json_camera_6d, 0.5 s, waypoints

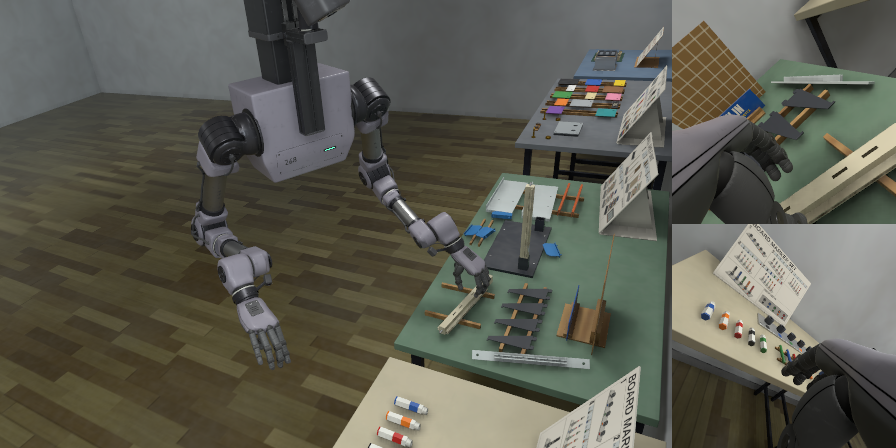R -156 312 1265, 14 96 22, 56 11 -82, 96, tips 15 -12 123, 26 105 124, 5 106 125, -16 106 122, -40 102 103. L 424 208 1657, 11 87 48, -76 -24 60, 42, tips 15 -18 124, 23 -75 126, 5 -75 125, -13 -76 122, -34 -76 109. Base. Camera 1095, -10 -87 -49
{"right": {"position": [-0.156, 0.312, 1.265], "rotation": [0.817, -0.239, 0.524, 0.559, 0.109, -0.822], "gripper": 0.096, "thumb": [0.015, -0.012, 0.123], "index": [0.026, 0.105, 0.124], "middle": [0.005, 0.106, 0.125], "ring": [-0.016, 0.106, 0.122], "little": [-0.040, 0.102, 0.103]}, "left": {"position": [0.424, 0.208, 1.657], "rotation": [-0.644, 0.431, -0.633, -0.758, -0.245, 0.605], "gripper": 0.042, "thumb": [0.015, -0.018, 0.124], "index": [0.023, -0.075, 0.126], "middle": [0.005, -0.075, 0.125], "ring": [-0.013, -0.076, 0.122], "little": [-0.034, -0.076, 0.109]}, "base": [0.000, 0.000, 0.000]}

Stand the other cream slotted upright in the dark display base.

{"right": {"position": [-0.156, 0.312, 1.264], "rotation": [0.817, -0.239, 0.524, 0.559, 0.109, -0.822], "gripper": 0.096, "thumb": [0.015, -0.012, 0.123], "index": [0.026, 0.105, 0.124], "middle": [0.005, 0.106, 0.125], "ring": [-0.016, 0.106, 0.122], "little": [-0.040, 0.102, 0.103]}, "left": {"position": [0.427, 0.236, 1.673], "rotation": [-0.644, 0.432, -0.632, -0.758, -0.245, 0.605], "gripper": 0.042, "thumb": [0.015, -0.018, 0.124], "index": [0.023, -0.075, 0.126], "middle": [0.005, -0.075, 0.125], "ring": [-0.013, -0.076, 0.122], "little": [-0.035, -0.076, 0.109]}, "base": [0.000, 0.000, 0.000]}
